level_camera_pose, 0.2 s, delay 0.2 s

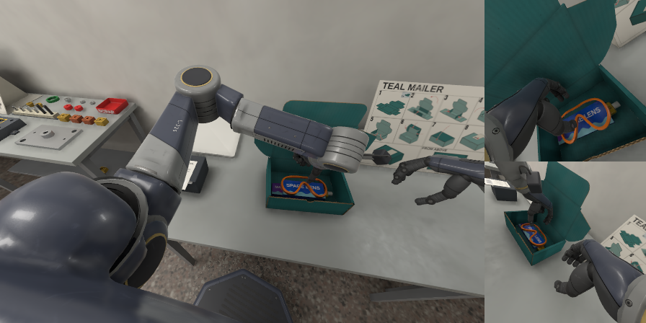R 419 372 226, -28 96 -3, -42 -9 90, 46, tips 15 16 124, 21 77 125, 4 77 125, -12 77 122, -28 80 109. L 205 426 326, 0 100 0, -10 0 -99, 50, tips 15 -14 124, 24 -79 125, 6 -79 125, -10 -40 66, -22 -39 59. Base. Head 27 49. Camera 524, 0 76 65, 100 0 0
R605593306472596497458491590046t500500500i500500500m500500500r500500500l500500500 L551607332500600500490500401050t500500500i500500500m500500500r500500500l500500500 B500500500 E500500

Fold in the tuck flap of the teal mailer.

R605593306473596497458491590046l500499500 L551598328500600500490500401050m500501500l501500499 E499500
